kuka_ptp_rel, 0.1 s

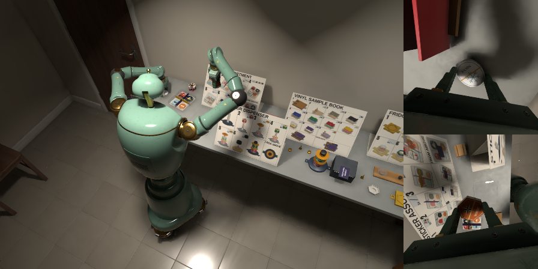R joints 141 45 -100 96 -108 132 -85, 459 -234 333, 1 1 -100, -100 -1 -1, 51. L joints 105 44 -108 93 118 -90 -19, 541 255 24, 1 1 -100, 100 -6 1, 63. Torso joints 267. Base. Camera -712 -774 1455, 54 32 -78, 42 -90 -7

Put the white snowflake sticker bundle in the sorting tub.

R: PTP_REL {A1 -0.03, A2 -0.01, A3 -0.02, A4 -0.05, A5 -0.01, A6 -0.02, A7 -0.04}
R: GRIP(41.6)
L: PTP_REL {A1 2.37, A2 -0.33, A3 -0.18, A4 1.50, A5 1.70, A6 -1.53, A7 4.23}
L: GRIP(53.0)
